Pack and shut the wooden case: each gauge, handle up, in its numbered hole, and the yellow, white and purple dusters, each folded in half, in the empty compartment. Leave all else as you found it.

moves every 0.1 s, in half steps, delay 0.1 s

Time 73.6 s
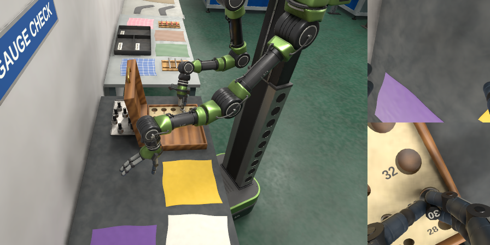C541 R514737560507599510528489595003t500490644i512505646m488514646e595674604 L468719420457588479578548540126t500575645i512426647m488426647e555656464

hold
R503500500t500510496i500498499m500486494
Rt500504499i500499500m500495498
Rt500499500i500501500m500501500
Rt500498500i500502500m500502500
Rt500497500i500504500m500502500
Rt500496500i500505500m500503500
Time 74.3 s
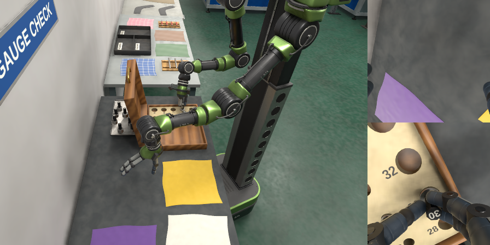C541 R514737560506599510528489595007t500488645i512506645m488517646e595674604 L468719420457588479578548540126t500575645i512426647m488426647e555656464

Rt500488501i500519501m500511500
Rt500488501i500520501m500513500
Ri500522500m500510500
Ri500508500m500502500
Rt500498500i500501500m500496500
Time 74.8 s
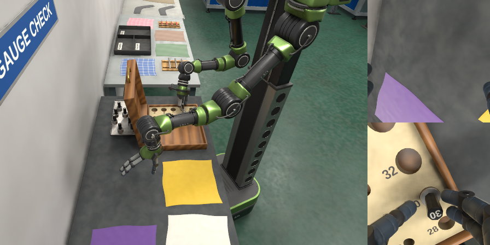C541 R514737560507599510528489595036t500475646i512528646m488530647e595674604 L468719420457588479578548540126t500575645i512426647m488426647e555656464

Ri500496501
hold
hold
Ri500499500
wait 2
R501480502
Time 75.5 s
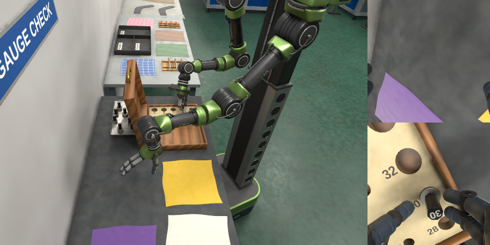C541 R514737560507599510528489595034t500474646i512525647m488525647e595674604 L468719420457588479578548540126t500575645i512426647m488426647e555656464

R498458501
R481438503500498500500
R461434505497494500500
R433442508497490500500
R409456511496486501500
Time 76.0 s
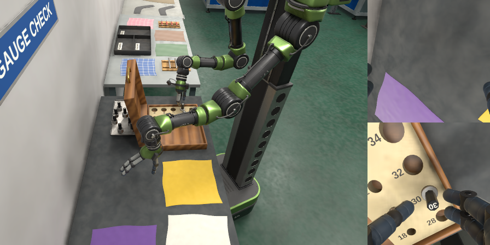C541 R508726560506599509526490596034t500474646i512525647m488525647e590676600 L468719420457588479578548540126t500575645i512426647m488426647e555656464

R398470520496484501500
R400476532494484502500
R414484557494486502500
R430490578496486501500
R440494595496486501500
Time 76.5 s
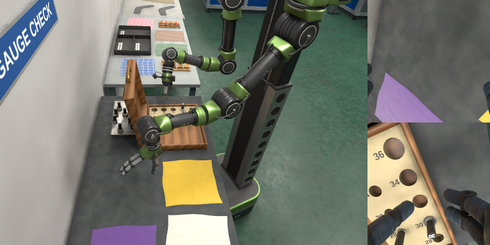C541 R488721569504600505515494599034t500474646i512525647m488525647e573680592 L468719420457588479579548540126t500575645i512426647m488426647e555656464

R444496600496486501500
R439498594496486501500
R428500582496486501500
R412500561494484502500
R398500542494482502500
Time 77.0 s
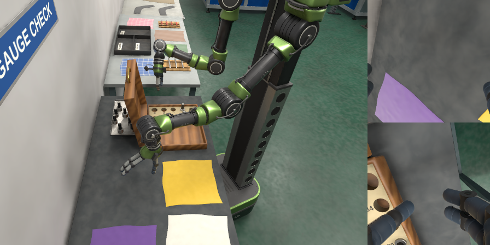C541 R473721587503600501504499600034t500474646i512525647m488525647e556681592 L468719420457588479578548540126t500575645i512426647m488426647e555656464

R389498523494482502500
R387498511497484503500
R387500498497488503500
R387500487497490503500
R388500481497490503500
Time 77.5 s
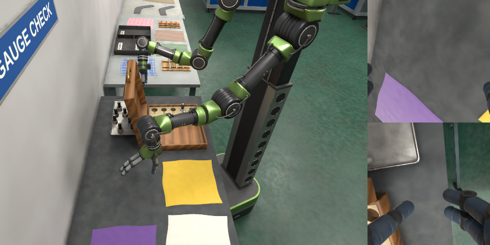C541 R448722589503600498493502600034t500474646i512525647m488525647e531675596 L468719420457588478578548539126t500575645i512426647m488426647e556656464

R387500480497490503500
R387502477497490503500
R391502473497492503500
R411504459497494503500
R434508440497494503500
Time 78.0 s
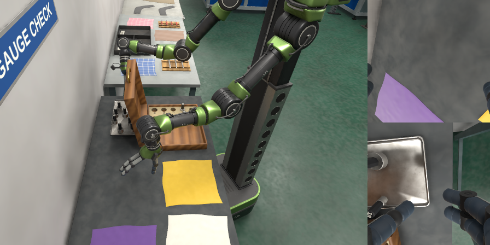C541 R426723584502600496487504599034t500474646i512525647m488525647e511665596 L468719420457588478578548539126t500575645i512426647m488426647e556656464

R464512417
R485516398
R500516397
R502516405
R502512426
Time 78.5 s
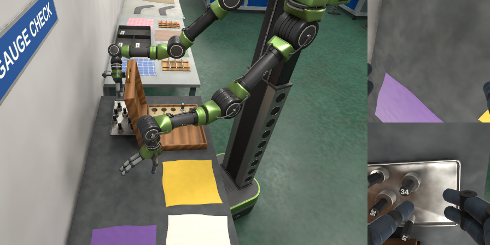C541 R419727564502600495484505599034t500474646i512525647m488525647e501658588 L468719420457588478578548539126t500575645i512426647m488426647e556656464

R502508445
R504504468
hold
hold
R503498500
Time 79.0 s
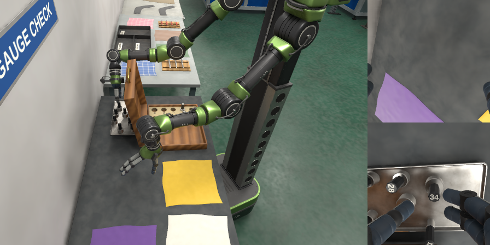C541 R419728557501600495484505599034t500474646i512525647m488525647e501657585 L468719420457588478578548539126t500575645i512426647m488426647e556656464

hold
hold
R503506500
R503514500
R506526500
R506532500
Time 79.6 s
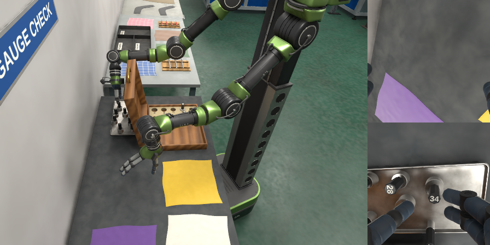C541 R419730557501600495484505599034t500474646i512525647m488525647e500657585 L468719420457588479578548540126t500575645i512426647m488426647e556656464

R506534500
R503532500500502503500
R503524500
R503518500
R503508500500500500500
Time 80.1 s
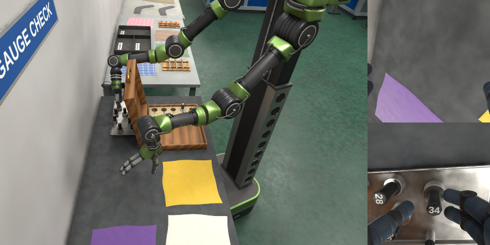C541 R419737557501600495485505599034t500474646i512525647m488525647e499655585 L468719420457588478578548539126t500575645i512426647m488426647e556656464

hold
hold
R506498500
hold
hold
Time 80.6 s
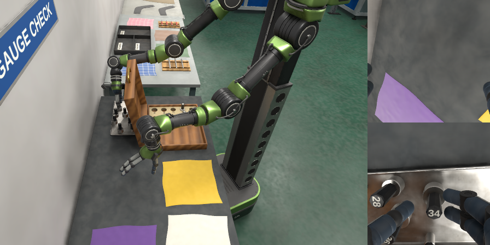C541 R419738557501600495485505599034t500474646i512525647m488525647e498655585 L468719420457588479578548539126t500575645i512426647m488426647e556656464

hold
hold
hold
R504496499
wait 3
Rt500506500i500495500m500495500
hold
Rt500506500i500495500m500495500
Rt500506500i500494500m500495500
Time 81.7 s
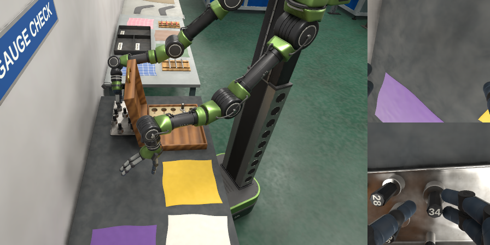C541 R419738557501600495485505599026t500479646i512521647m488522647e498655585 L468719420457588478578548539126t500575645i512426647m488426647e556656464

Rt500506500i500495500m500495500
Rt500506500i500494500m500495500
Rt500506500i500494500m500495500
Rt500506500i500494500m500501500
Rt500506500i500494500m500502500
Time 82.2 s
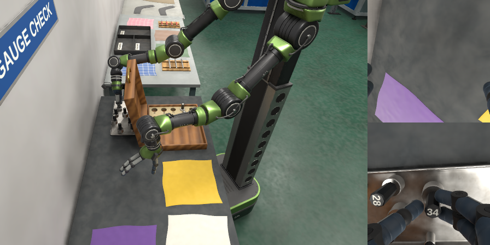C541 R419738557501600495485505599011t500487646i512514647m488516647e498655585 L468719420457588478578548539126t500575645i512426647m488426647e556656464

Rt500504498i500497498m500497499
Rt500508495i500493496m500491497
Rt500508495i500492496
Rt500509496i500492497m500491498
Rt500510496i500492497m500492498
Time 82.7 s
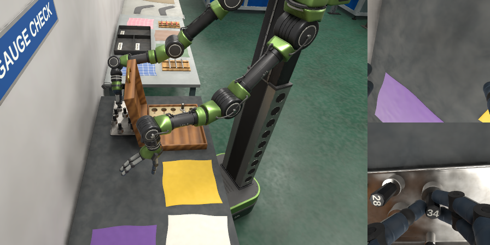C541 R419738557501600495485505599007t500490645i512512646m488515646e498655585 L468719420457588478578548539126t500575645i512426647m488426647e556656464

hold
Rm500492497
hold
hold
R503476500
R503454500
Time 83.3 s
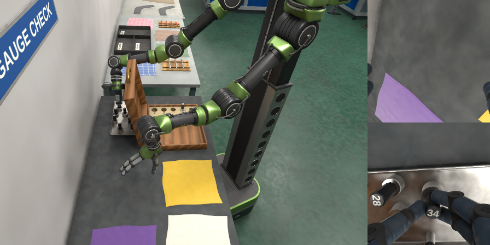C541 R419738557501600495485505599006t500490645i512512646m488515646e499655585 L468719420457588479578548539126t500575645i512426647m488426647e556656464

R504426505
R504410510
R503416534t500511495i500491496m500491496
R502434560t500512494i500490496m500489496
R500460588t500514493i500489495m500488495
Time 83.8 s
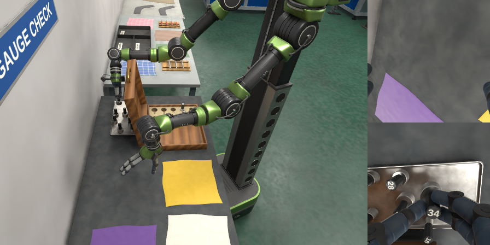C541 R419723560500600495485505599006t500490645i512512646m488515646e503659587 L468719420457588479578548540126t500575645i512426647m488426647e556656464

R500476603i500489496
R510484603t500513494
R527486594500502500500
R556488570502506499500
R585490548503508500500
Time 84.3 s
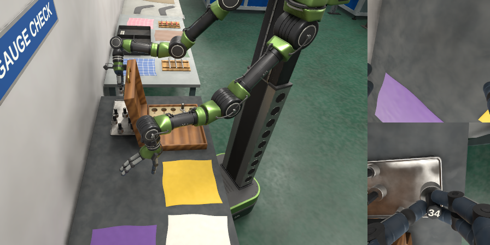C541 R421718580501600494486506599006t500491644i512512646m488515646e507662596 L468719420457588478579548539126t500575645i512426647m488426647e556656464

R606492532503510500500
R615492524503512500500
R616494523502512499500
R618494522503512497500
R616496520503512497500
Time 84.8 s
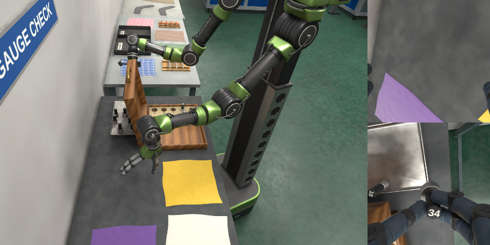C541 R443717588500600496494504600005t500491644i512512646m488515646e530675596 L468719420457588479578548540126t500575645i512426647m488426647e556656464

R617496515503512497500
R616496505503516497500
R615496492504520499500
R609496476504524499500
R599498461504524499500
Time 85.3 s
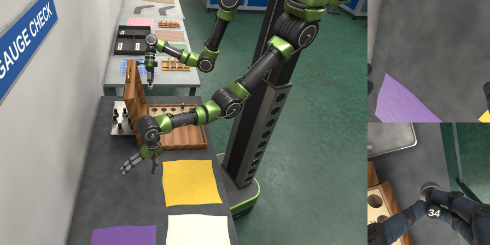C541 R467717589500600498506502600005t500491644i512512646m488515646e554680593 L468719420457588478578548539126t500575645i512426647m488426647e556656464

R576500436504522499500
R555504414504520499500
R541506398503518500500
R534506393502518499500
R530510394502518499500
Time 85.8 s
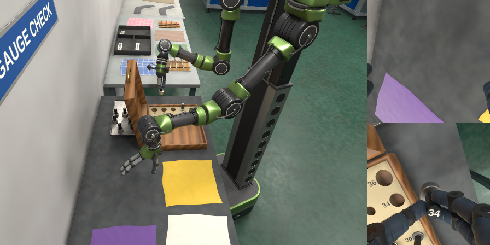C541 R481717573501600502521498598005t500491644i512512646m488515646e570681591 L468719420457588478578548540126t500575645i512426647m488426647e555656464

R526516402500518500500
R522534428500514500500t500512495m500487495
R516548454
R509550476
R505544490
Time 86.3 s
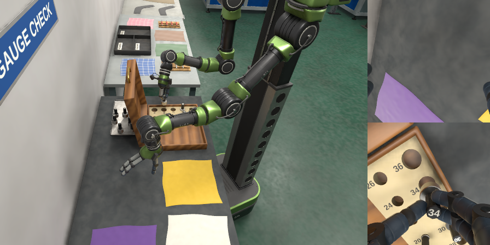C541 R486724557502600503531497595005t500490644i512511646m488514646e573680594 L468719420457588479578548540126t500575645i512426647m488426647e555656464

R502528499
hold
hold
hold
hold
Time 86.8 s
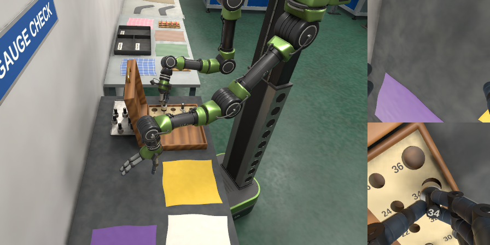C541 R486729556502600502531497595005t500490644i512511646m488514646e574680594 L468719420457588479578548540126t500575645i512426647m488426647e555656464

hold
hold
R501500502
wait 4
R501500502
R501504502502500499500
R500508503
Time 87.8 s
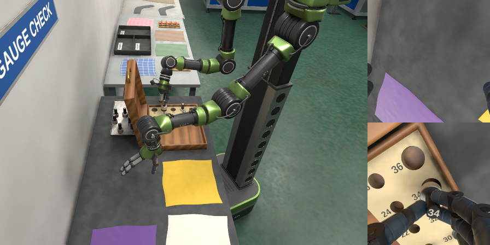C541 R486730556502600502531497595005t500490644i512511646m488514646e574680594 L468719420457588479578548540126t500575645i512426647m488426647e555656464

R500510500503500497500
R501510502
R501510502
R501510502
R503510500
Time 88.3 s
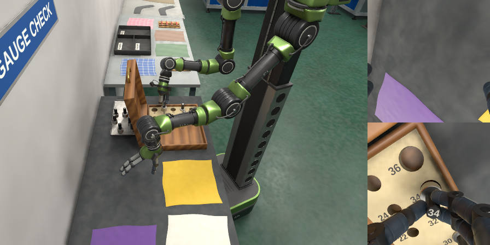C541 R486732556503600504531495595005t500490644i512511646m488514646e573680594 L468719420457588479578548540126t500575645i512426647m488426647e555656464

R503510500
R503510500
R503510500
R503510500t500512495m500487494
R503510500
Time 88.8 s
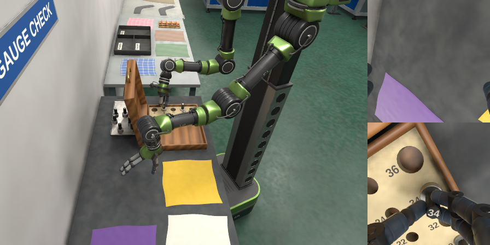C541 R486734556503600504531495595005t500490644i512511646m488514646e573680594 L468719420457588479578548540126t500575645i512426647m488426647e555656464

R503510500
hold
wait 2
R503500500t500509497i500492497m500490496
Rt500503499i500497499m500497499
Rt500499500i500501500m500501500
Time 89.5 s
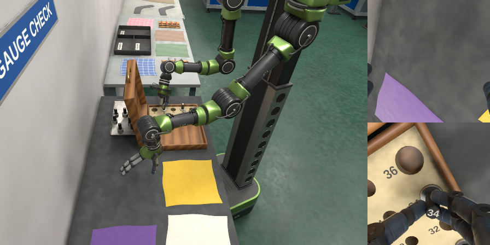C541 R486736556503600504531495595006t500490645i512511646m488514646e573680594 L468719420457588479578548540126t500575645i512426647m488426647e555656464

Rt500498500i500502500m500502500
Rt500497500i500503500m500503500
Rt500496500i500504500m500504500
Rt500487500i500512500m500512500
Ri500513500m500510500
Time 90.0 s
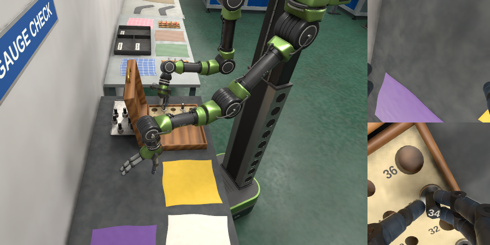C541 R486737556503600504531495595014t500486645i512516646m488518646e573680594 L468719420457588479578548540126t500575645i512426647m488426647e555656464

Rm500505500
Rt500496500i500504500
Ri500499500
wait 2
R501480502
R501460504
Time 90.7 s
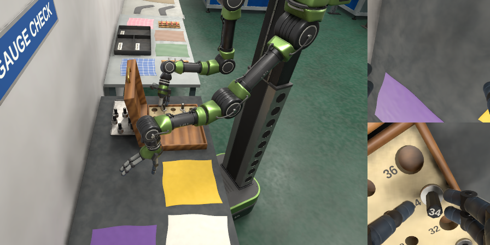C541 R486736556503600504531495595034t500474645i512525646m488525646e573680594 L468719420457588479578548540126t500575645i512426647m488426647e555656464

R502438517
R502428533
R500434558
R495450579
R484470594500500503500
